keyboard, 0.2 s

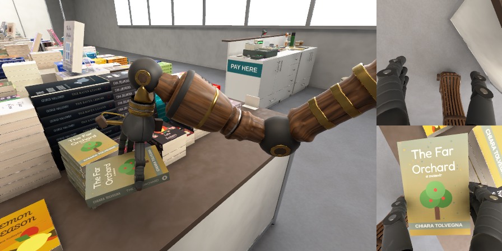R -148 331 421, -23 97 -11, -39 1 92, 124, tips 0 -78 144, 23 63 147, 0 64 147, -23 64 147. L -244 379 -164, 0 100 0, 4 0 100, 126, tips 0 76 145, 23 -74 147, 0 -74 147, -23 -74 147. Camera 510, -1 46 89, 100 1 0

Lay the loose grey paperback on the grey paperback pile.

R> a14 r39 e14 j2 x15
